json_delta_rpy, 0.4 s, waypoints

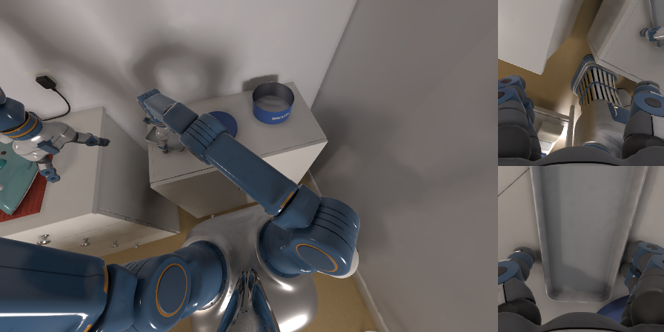R 577 184 823, 6 9 -99, 82 -57 0, 102, tips 0 -63 116, 15 61 117, -15 62 118. L 400 370 1052, 0 0 -100, 48 -88 0, 115, tips 0 72 116, 15 -71 117, -15 -71 117. Camera 40 -18 1467, 43 -13 -90, -28 -96 0

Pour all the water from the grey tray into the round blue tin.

{"right": {"position": {"x": 0.0, "y": 0.0, "z": -0.6}, "rotation": {"roll": 0.1, "pitch": 0.1, "yaw": 0.0}, "grip": 0.76, "thumb": {"thumb_x": 0.0, "thumb_y": 8.0, "thumb_z": 0.1}, "index": {"index_x": 0.0, "index_y": -8.9, "index_z": 0.0}, "middle": {"middle_x": 0.0, "middle_y": -6.5, "middle_z": -0.2}}}
